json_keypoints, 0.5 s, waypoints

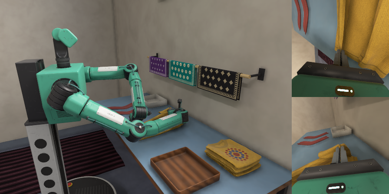R 736 78 94, -5 99 -16, 100 5 4, 4. L 428 -24 35, -17 61 -77, 19 -75 -64, 3. Base. Camera 278 -1190 637, 20 93 -31, 98 -22 -3
{"right": {"points": [741.2, -40.6, 113.0, 724.0, 77.1, 93.4, 747.5, 78.4, 94.3]}, "left": {"points": [448.6, -98.1, 127.9, 430.5, -32.9, 28.2, 426.2, -15.9, 42.6]}, "base": [0.0, 0.0, 0.000]}

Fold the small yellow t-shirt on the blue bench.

{"right": {"points": [741.2, -45.4, 99.0, 726.8, 73.8, 89.8, 747.8, 74.5, 89.9]}, "left": {"points": [449.3, -103.0, 121.3, 430.3, -34.2, 24.4, 426.6, -19.6, 37.5]}}
